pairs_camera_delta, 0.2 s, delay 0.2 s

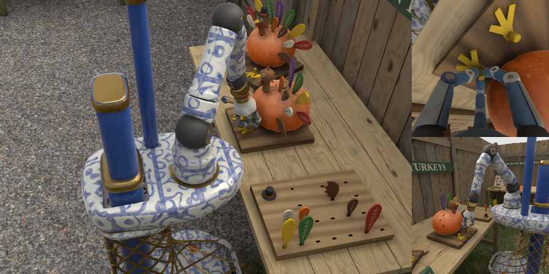R 177 -52 1760, 27 62 74, 83 -53 14, 8, tips 0 -11 145, 10 6 145, -12 7 146. Base. Camera 1230, 0 -73 -68

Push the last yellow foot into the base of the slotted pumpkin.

position x=+0 y=+6 z=+6 rotation rx=+0.1 ry=+0.0 rz=-0.1 grip=-8 thumb thumb_x=+0 thumb_y=+15 thumb_z=-8 index index_x=-21 index_y=-10 index_z=-14 middle middle_x=+23 middle_y=-13 middle_z=-16 | base forward=+0 left=+0 turn_left=+0.0
